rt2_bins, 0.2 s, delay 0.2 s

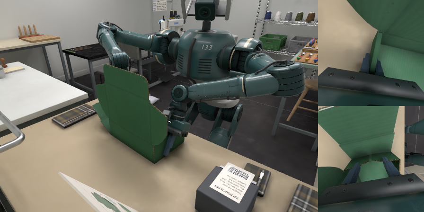R 447 -120 84, -1 1 -100, -100 3 1, 66. L 490 129 24, 47 0 -88, -4 -100 -2, 10. Base. Camera 930 487 501, -67 -58 -47, -65 76 -1

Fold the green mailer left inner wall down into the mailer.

0 128 128 128 128 128 128 101 128 128 128 128 128 128 237 128 128 128
